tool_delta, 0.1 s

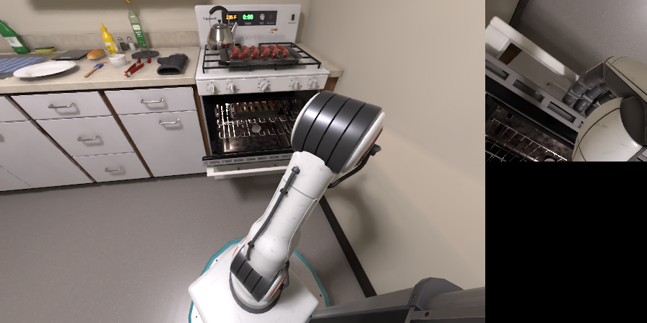R 342 601 664, -11 16 98, 1 99 -16, 99, tips 21 5 177, 30 126 178, 5 126 178, -17 128 173, -39 129 154. Base. Head -40 46. Camera 1253, 0 72 70, 100 0 0

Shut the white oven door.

R500457527502500500485t500500500i500495500m501496500r500500500l500501500 B500500500
